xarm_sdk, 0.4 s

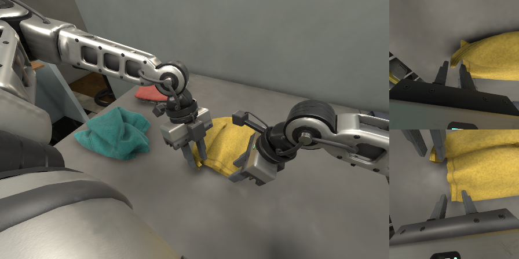R 340 84 814, -7 37 -93, 98 19 0, 35. L 301 178 831, -9 -36 -93, 97 -24 0, 28. Base. Head 36 46. Camera 106 47 1181, 57 41 -72, 58 -81 0
right.set_servo_cartesian([340.2, 84.0, 814.1, -180.0, -22.0, 101.2])
right.set_gripper_position(274)
left.set_servo_cartesian([301.1, 177.9, 831.5, 179.9, 21.9, 76.1])
left.set_gripper_position(214)
base.move(0.0, 0.0, 0.0)
head.move(35.5, 45.7)

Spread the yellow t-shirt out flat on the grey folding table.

right.set_servo_cartesian([338.1, 83.9, 804.0, -180.1, -22.1, 101.3])
left.set_servo_cartesian([300.9, 173.7, 812.3, 179.9, 21.9, 76.1])
